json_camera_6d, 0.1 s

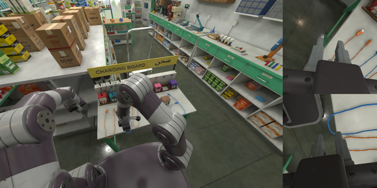R -107 253 702, -1 67 74, -29 -71 64, 24. L -413 102 642, -23 46 86, 72 -51 46, 26. Base. Camera 780, 0 -67 -74
{"right": {"position": [-0.107, 0.253, 0.702], "rotation": [-0.958, 0.210, -0.198, -0.288, -0.711, 0.641], "gripper": 0.024}, "left": {"position": [-0.413, 0.102, 0.642], "rotation": [-0.651, -0.728, 0.216, 0.724, -0.510, 0.465], "gripper": 0.026}, "base": [0.000, 0.000, 0.000]}

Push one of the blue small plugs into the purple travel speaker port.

{"right": {"position": [-0.106, 0.251, 0.704], "rotation": [-0.952, 0.232, -0.199, -0.305, -0.707, 0.638], "gripper": 0.024}, "left": {"position": [-0.413, 0.102, 0.641], "rotation": [-0.651, -0.728, 0.215, 0.724, -0.510, 0.465], "gripper": 0.026}, "base": [0.000, 0.000, 0.000]}
